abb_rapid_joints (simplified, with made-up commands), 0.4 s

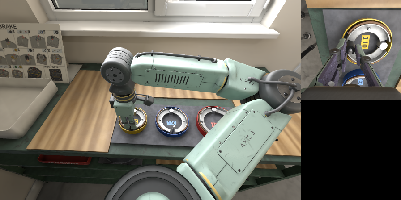R joints 55 103 -69 139 115 -94 -2, 500 90 68, 0 0 -100, 100 -1 0, 18. Torso joints 566. Base. Camera 235 3 493, 67 3 -74, 4 -100 0
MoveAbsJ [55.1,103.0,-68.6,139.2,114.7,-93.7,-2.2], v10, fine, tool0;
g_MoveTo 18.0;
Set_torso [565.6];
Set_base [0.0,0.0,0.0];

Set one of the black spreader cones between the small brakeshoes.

MoveAbsJ [55.1,102.5,-69.6,139.7,113.7,-93.3,-2.0], v20, fine, tool0;
g_MoveTo 0.0;
Set_base [-0.1,-0.1,0.0];
